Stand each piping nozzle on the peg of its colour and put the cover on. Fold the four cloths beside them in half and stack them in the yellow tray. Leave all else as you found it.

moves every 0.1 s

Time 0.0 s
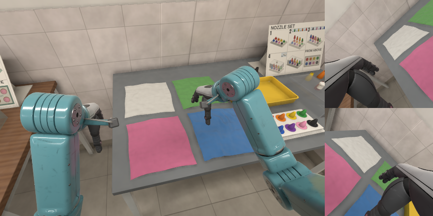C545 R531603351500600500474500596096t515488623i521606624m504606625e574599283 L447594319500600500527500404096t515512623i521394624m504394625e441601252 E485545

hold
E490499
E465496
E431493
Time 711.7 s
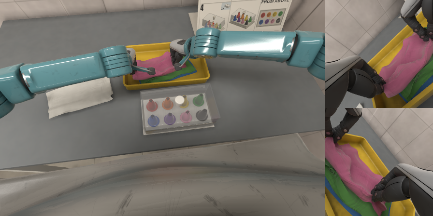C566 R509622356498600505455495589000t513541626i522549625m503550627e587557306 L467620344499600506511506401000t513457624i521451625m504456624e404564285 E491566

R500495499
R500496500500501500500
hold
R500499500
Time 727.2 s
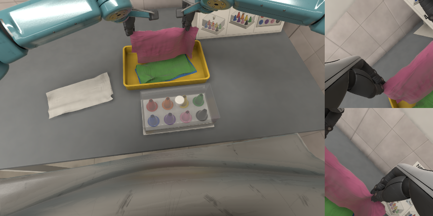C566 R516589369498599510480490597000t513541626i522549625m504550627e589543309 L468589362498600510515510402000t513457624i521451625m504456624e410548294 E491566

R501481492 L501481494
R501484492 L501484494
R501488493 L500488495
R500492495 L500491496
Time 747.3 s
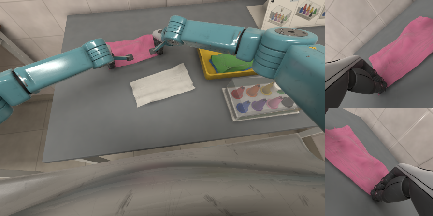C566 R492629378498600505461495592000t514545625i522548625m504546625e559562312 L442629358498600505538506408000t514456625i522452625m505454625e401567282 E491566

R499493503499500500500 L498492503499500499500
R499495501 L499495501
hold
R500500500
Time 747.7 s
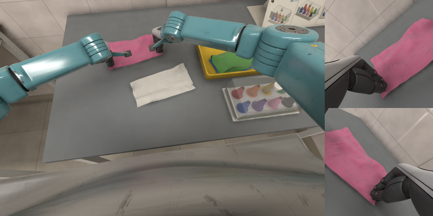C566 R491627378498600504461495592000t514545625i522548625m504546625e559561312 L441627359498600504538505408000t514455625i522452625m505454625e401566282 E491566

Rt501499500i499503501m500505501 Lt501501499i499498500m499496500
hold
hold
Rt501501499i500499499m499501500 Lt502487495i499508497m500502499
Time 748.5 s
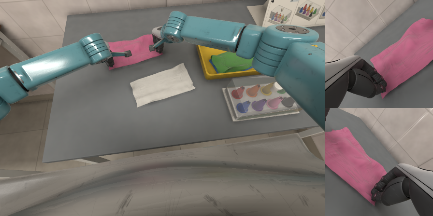C566 R491627378498600504461495592000t514542624i522551625m503550625e559561312 L441627359498600504538505408000t514457624i522449625m503450624e401566282 E491566

hold
Rt501504499
Rt501501499i499500500m500502500 Lt501500500i500499500m500498501
R500501501t500493500i501508501m500509501 Lt500509500i500490501m500491501
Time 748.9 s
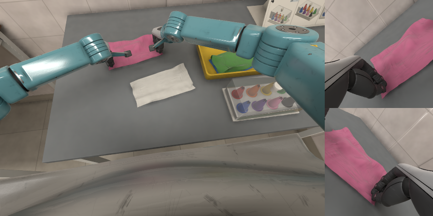C566 R491627378498600504461495592000t514542624i522552625m504551625e559561312 L441627359498600504538505408000t514458624i522448626m503449625e401566282 E491566

R499501501t500485501i500515501m500510500 L499501501499500500500t500516500i501488500m500485501
R499501501499500499500t500484500i500516500m500515500 L498501502t500516500i500485500m500485500
R498501501m500511500 L498501502
R498501502t501496500i499504500 Lt501505500
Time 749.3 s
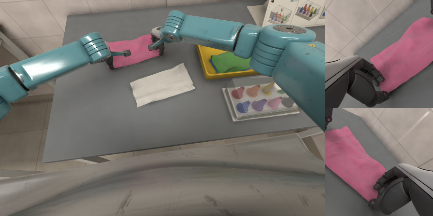C566 R491628379499600503461497592025t514526624i522568626m504566625e558561312 L440628359498600503538504408025t514474624i522433626m503433625e401565282 E491566

L499502501499500500500
R500501501499500500500 L499502502i499500499
R500501501 Lt501500500i499501499m501500500
R499501501i500500499 L499500501
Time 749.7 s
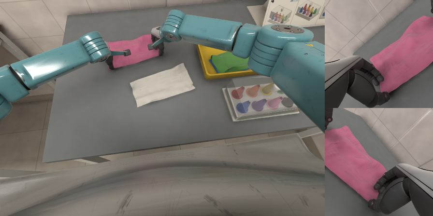C566 R491628379499600502461497592026t515526625i521567626m504567625e556561312 L440628360498600502538503408027t515474624i521433625m504433625e401565282 E491566

hold
hold
R500500500
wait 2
R500502500 L500502500
R500505500 L500505500
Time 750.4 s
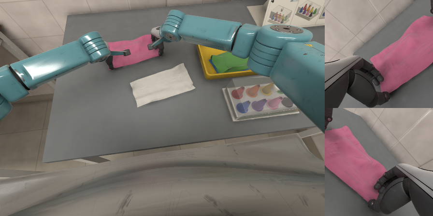C566 R491629379499600502461497592026t515527625i521567625m504567625e556561312 L440628360498600502538503408026t515474624i521433625m504433625e401566282 E491566

R500505500 L500505500
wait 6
L500501500
R500503500 L500502500
L500504500
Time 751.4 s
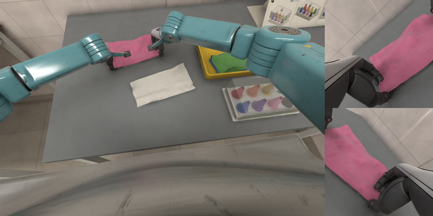C566 R490630380499600502461497592026t515526624i521567625m504567625e555562312 L440630360498600502538503408026t515474624i521433625m504433625e402566282 E491566

R500504500 L500505500t500499501
Lt500499501
Rt501499499
hold
R500505500t501499500 L499504500
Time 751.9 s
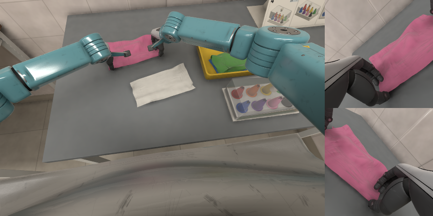C566 R490630380499600502461497592026t515527624i521567625m504567625e555562313 L440630360499600502538503408026t515474625i521433625m504433625e402566283 E491566

Rt501500500
Rt501506499i500497499m500498499
Rt502513497i500493498m500496499
Rt502516496i500491497m500495498
Rt502514497i500493499m500497499 L500505500
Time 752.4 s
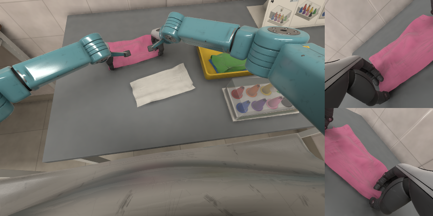C566 R490630380499600502461497592013t516535622i521562623m504564624e555562312 L440630360499600502538503408025t515473625i521433625m504433625e402566283 E491566

Rt501506499i500497500
Rt500498501i500501501m500499501 Lt501500500
Rt499495502i500502501
Rt499494502
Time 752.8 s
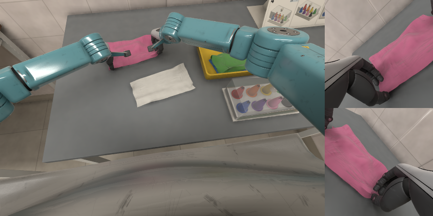C566 R490630380499600503461497592008t516538621i521560623m504563624e555562312 L440630360499600502538503408026t515474625i521433625m504433625e402566283 E491566

Rt499494502i500503501
hold
Rt500497501m500499501 Lt501498500i500501500m500502500
R501504500t500506498i500496499m500497499 L499504500t501494500i500504500m500505500
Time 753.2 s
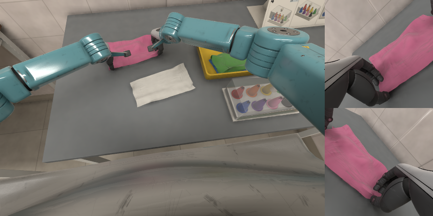C566 R490630380499600503461497592012t516535623i521561624m504563624e555562312 L440630360499600502538503408025t515474625i521433625m504433625e402566283 E491566

Rt502516494i499489496m500493498
Rt503524490i499484494m500490497 L499503500500499500500i500504500m500505500
Lt501493499i500504500m500505500
R501504499i499487495m500494498 Lt500492499i500504500m500505500
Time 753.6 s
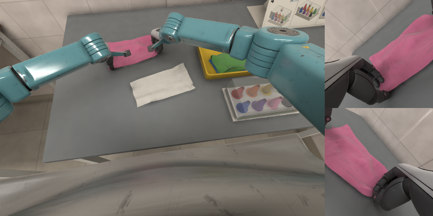C566 R490630380499600503461497592000t516543620i521558623m504558623e555562312 L440630360499600502538502408018t515472625i521438625m504439625e402566283 E491566

Rt502517492i499486495m501494498 Li500505500m500505500
Rt502518492i500485495m501494498 L499503501t500492499i500505500m500505500
Ri500484494m501493498 Lt501492499i500505500m500505500
Rt503519491 Li500505500m500505500
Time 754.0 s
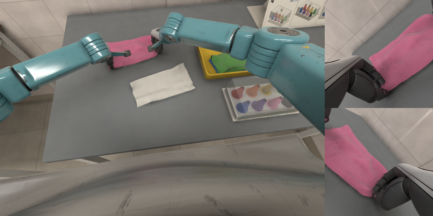C566 R490630380499600503461497592000t516543621i521557624m505557624e555562312 L440630360499600502539502408007t515467625i521443626m504445626e402566283 E491566

Rt502520491i499484493m500492497 Lt500493500i500505500m500505500
Ri499483493 Lt500494500i500506500m500505500
R501504500 Lt500492499i500507499m500506500
Rt503520490 Lt500497499i500508498
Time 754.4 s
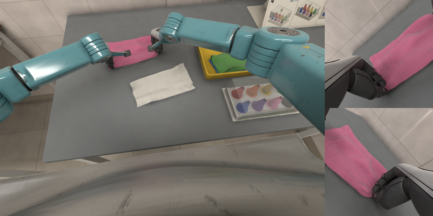C566 R490630380499600503461497592000t516544621i522556624m504556624e555562312 L440629360499600502539502408000t515464626i521448626m504451626e402566283 E491566

Rt503521490i497484493m500492496 Lt501485496i499508497m500503498
Lt503474490i498513494m500507495
Ri498483493 Lt504464483i498519490m501510493
Rm501492497 Lm501509495
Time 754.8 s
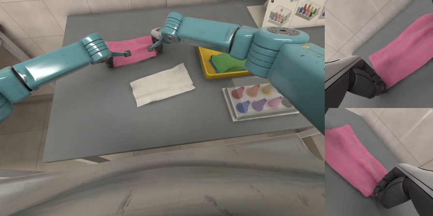C566 R490630380499600503461497592000t514547620i519554623m504554623e555562312 L440630360499600502539502408000t513459624i519451625m503454624e402566283 E491566

Rt504518491 Li500520490m502508496
Rm500493497 Lm502507496
Rt504519491i501484493m500493497
L500503500
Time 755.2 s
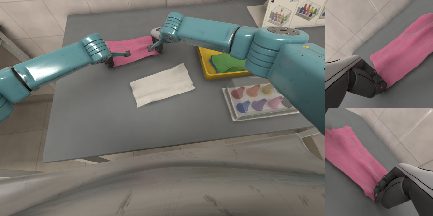C566 R490630380499600503461497592000t514547620i520554624m504554623e555562312 L440630360499600502539503408000t513457624i521452625m503455624e402566282 E491566

hold
Rm500491497
Rt505519491
Ri496490495
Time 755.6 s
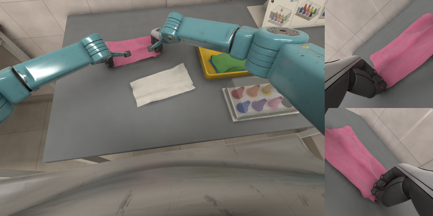C566 R490630380499600503461497592000t514551619i523547622m503552623e555562312 L440630360499600502539503408000t513456624i521452625m503455624e402566282 E491566

hold
R500500501500500500500i497489495m501492497 L500500501
Rt506516491i499488494
hold
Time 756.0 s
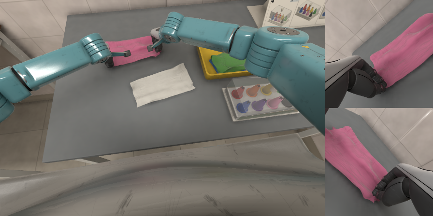C566 R490630380499600503461497592000t512551620i520548622m503552624e555562312 L440630360499600502539502408000t513456624i521452625m503455624e402566282 E491566

R501501500m502492496
Rm502492496
L500501500
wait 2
R500499500 L500499500
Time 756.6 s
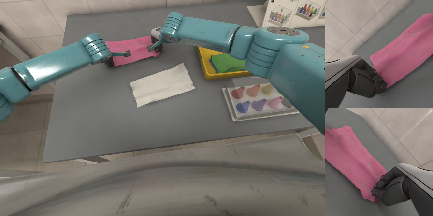C566 R490630380499600503461497592000t514552620i522547622m504552624e555562312 L440630360499600502539503408000t513456623i521452625m503455624e402566282 E491566

R500497500 L500497500
R500495500 L500494500
R499493500 L500493500
R499492500 L500493500
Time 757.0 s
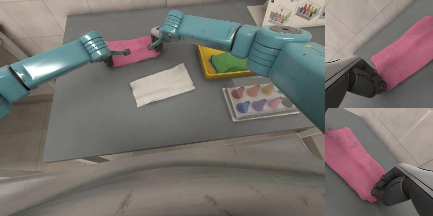C566 R490628380499600503461497592000t514552620i522547622m504552624e556561312 L440628360499600502539503408000t513455623i521452625m503454624e401566282 E491566

R500493500500501500500 L500494500501501500500
R500495500 L500495500
R500496500 L500497500t503497499i499501499m502497500
Rt504511495i498493497m501494497
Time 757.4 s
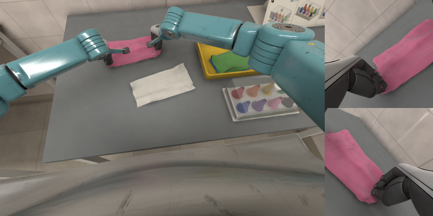C566 R490626380499600503462497592000t514552620i522547622m504552624e557560313 L440626360499600503538503408000t513455623i521452625m503454624e400565282 E491566

Rt502503498i499498500m500497499 Lt503494499i499504499m501499500
Rt501496501i500503502m500499500 L500500500t502486494i499510496m500503498
Rt500491502i501506503m500501501 Lt501492497i500506498m500501500
Rt500491502m500501501 Lt501499499i501501499m500499500
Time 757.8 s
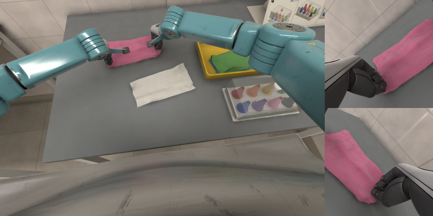C566 R490625380499600503462497592000t513550620i522549624m504552624e557560313 L440625360499600503538503408000t514456624i521449626m504451624e400565282 E491566

Lt501499499
Ri501504502
hold
R499500500t500501500i500497499m500499500
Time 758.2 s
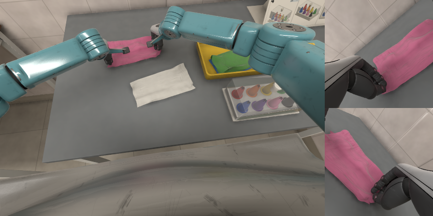C566 R490626380499600503462497592000t513543621i523554627m503553625e557560313 L440625360499600503538503408000t514457623i522448625m504450625e400565282 E491566

Rt501513495i498489495m500495498
Rt503524489i497482491m501492496
Rt503521490i498487493
Rt503511494i501492496m501496497
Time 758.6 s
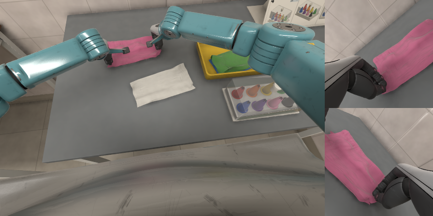C566 R490626380499600503462497592000t510547620i518550624m503552625e556560313 L440625360499600503538503408000t514457623i522448625m504450625e400565282 E491566

Rt504503498i504498499m500498498 Lm500501500
R500499500t501498499i499504501m500499499 L500499500t500499499i500501500m500499500
R500497501499500500500t500489502i500511503m499507501 L500497501t500508500i500493501m500491501
R500495502t500477504i502520504m499513501 L499494502499500500500t500518501i501483502m499482502
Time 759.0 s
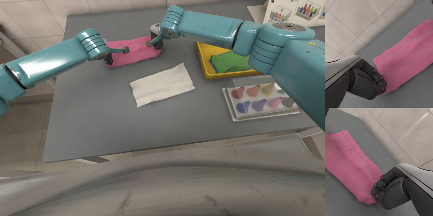C566 R490625380499600502462497593000t512547619i523550624m503554625e556560313 L440625360499600503538503408000t514458623i522447626m504449625e400565282 E491566

R500492503t500473504i501523503m499518501 L498492503t500521501i500479500m500480501
R500491504499500499500t501480502i500517501m501514500 L498491504499500499500
R500490504t501490501i498508500 L498490504i499493499m501493499
R500491504499500500500t501497501 L498491504499500499500
